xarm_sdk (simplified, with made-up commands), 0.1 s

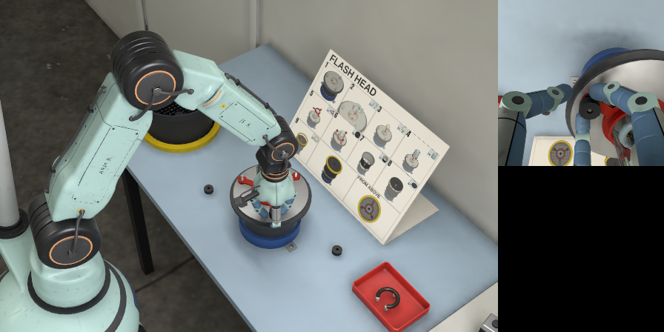R 406 -88 148, 0 0 -100, 48 87 0, 28, tips 0 -19 146, 17 10 146, -22 16 147. Base. Camera -181 -851 1408, 37 55 -75, 83 -56 0
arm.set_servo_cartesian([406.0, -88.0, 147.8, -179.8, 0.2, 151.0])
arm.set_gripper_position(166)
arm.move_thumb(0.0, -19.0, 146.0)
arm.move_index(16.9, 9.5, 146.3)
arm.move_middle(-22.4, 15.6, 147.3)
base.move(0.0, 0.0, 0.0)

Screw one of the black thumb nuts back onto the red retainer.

arm.set_servo_cartesian([412.8, -94.0, 146.8, -179.6, 0.0, 150.9])
arm.set_gripper_position(59)
arm.move_index(16.0, 9.2, 146.0)
arm.move_middle(-16.4, 9.5, 145.3)
base.move(-0.1, -0.1, 0.0)
